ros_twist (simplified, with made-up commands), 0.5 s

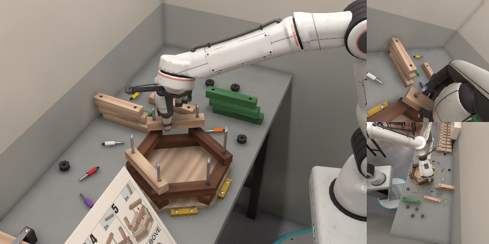R 619 -98 119, 0 -1 -100, 25 -97 1, 23, tips 21 44 176, 33 88 178, 8 89 178, -15 61 79, -31 60 72. Base. Camera 424 879 969, 11 -75 -65, -99 -15 0

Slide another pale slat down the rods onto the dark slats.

twist: {linear: {x: 0.000, y: -0.001, z: -0.035}, angular: {x: 0.00, y: 0.01, z: 0.00}}
gripper: {position: 0.009}
thumb: {thumb_x: -0.003, thumb_y: -0.001, thumb_z: 0.002}
index: {index_x: 0.002, index_y: 0.001, index_z: 0.000}
middle: {middle_x: 0.000, middle_y: 0.000, middle_z: 0.000}
ring: {ring_x: -0.001, ring_y: 0.002, ring_z: 0.000}
little: {little_x: 0.000, little_y: 0.000, little_z: 0.000}
cmd_vel: {linear: {x: 0.000, y: 0.000}, angular: {z: 0.000}}
